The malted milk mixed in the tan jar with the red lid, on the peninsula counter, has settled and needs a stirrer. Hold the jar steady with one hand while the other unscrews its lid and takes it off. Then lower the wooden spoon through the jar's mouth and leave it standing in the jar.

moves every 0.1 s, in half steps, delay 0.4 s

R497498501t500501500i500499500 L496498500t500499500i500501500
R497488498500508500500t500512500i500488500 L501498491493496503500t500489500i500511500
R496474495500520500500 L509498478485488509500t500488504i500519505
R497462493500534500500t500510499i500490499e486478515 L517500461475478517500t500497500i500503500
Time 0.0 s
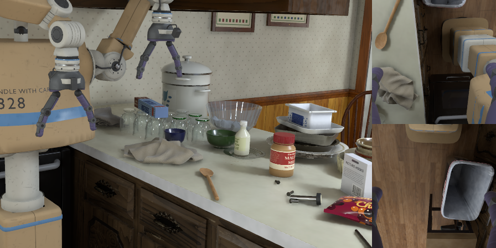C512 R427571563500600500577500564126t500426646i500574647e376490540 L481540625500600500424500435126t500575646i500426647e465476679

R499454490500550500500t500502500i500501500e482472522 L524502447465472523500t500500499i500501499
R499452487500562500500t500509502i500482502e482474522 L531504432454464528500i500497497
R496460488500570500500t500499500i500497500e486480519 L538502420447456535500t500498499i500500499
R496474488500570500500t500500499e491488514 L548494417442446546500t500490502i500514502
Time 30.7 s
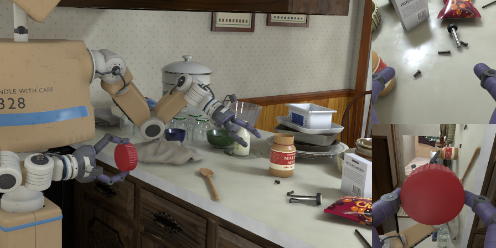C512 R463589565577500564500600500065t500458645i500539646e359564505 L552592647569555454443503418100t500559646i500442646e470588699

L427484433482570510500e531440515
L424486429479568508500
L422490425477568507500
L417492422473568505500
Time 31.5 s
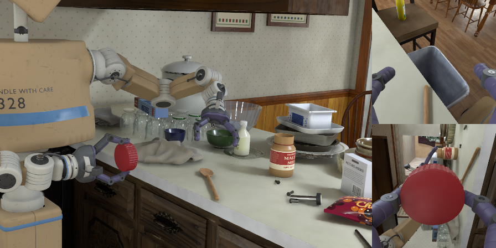C512 R463589565577500564500600500065t500458645i500539646e359564505 L524588618495546411401485498100t500559646i500442646e479567708

L426500434471544505500
L426502434471542505500
L425502431471540505500
L427502435473536505500
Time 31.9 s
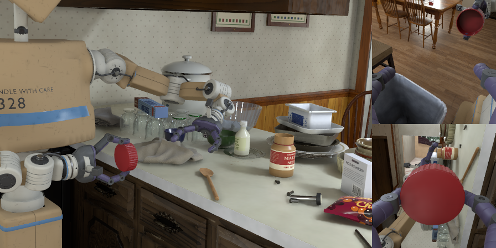C512 R463589565577500564500600500065t500458645i500539646e359564505 L504588600454524415411486544100t500559646i500442646e492562698

L439502447479530503500
L459500464485520502500
L476498482493510500500
hold
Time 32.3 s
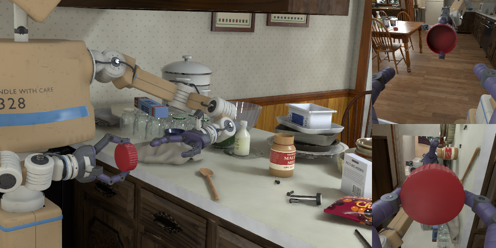C512 R463589565577500564500600500065t500458645i500539646e359564505 L490589588432507427427494568100t500559646i500442646e498566685

L496496502
hold
hold
hold
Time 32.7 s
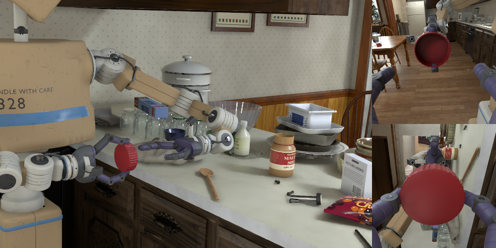C512 R463589565577500564500600500065t500458645i500539646e359564505 L482589581423500436436500577100t500559646i500442646e501569671

L497498501
hold
hold
L478496486
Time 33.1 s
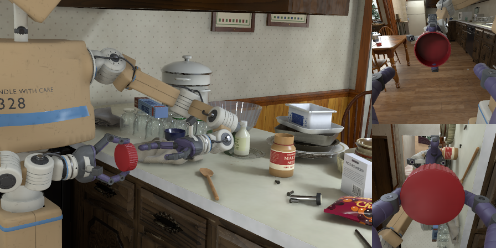C512 R463589565577500564500600500065t500458645i500539646e359564505 L483589582423500436436500577100t500559646i500442646e501569671

L458496469
L444496458
L441494455
L445494460
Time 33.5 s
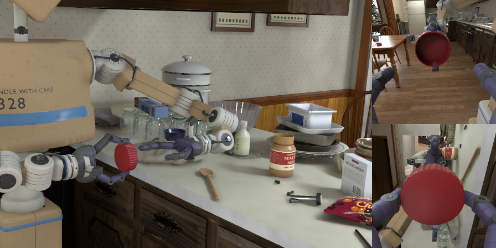C512 R463589565577500564500600500065t500458645i500539646e359564505 L483589581423500436436500577100t500559646i500442646e501569671

L456496468
Rt500542488i500439467 L464498475
L467496477
L478496486
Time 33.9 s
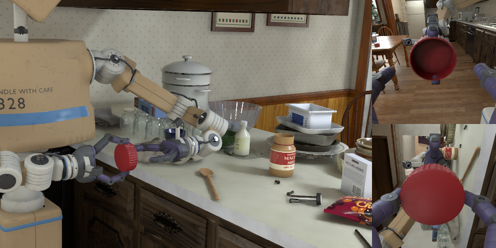C512 R463589565577500564500600500065t500458645i500539646e359564505 L472589572423500436436500577100t500559646i500442646e498576668

hold
hold
Lt500493500i500506500
hold
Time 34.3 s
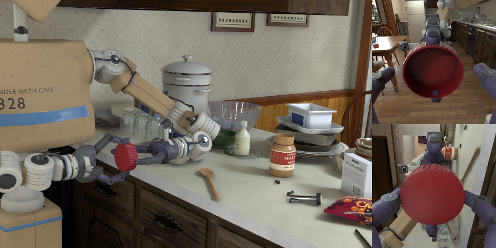C512 R463589565577500564500600500065t500458646i500539646e359564505 L465589566423500436436500577100t500559646i500442646e496581664

Lt500495500i500506500
Li500506500
Li500506500
Lt500499500i500506500
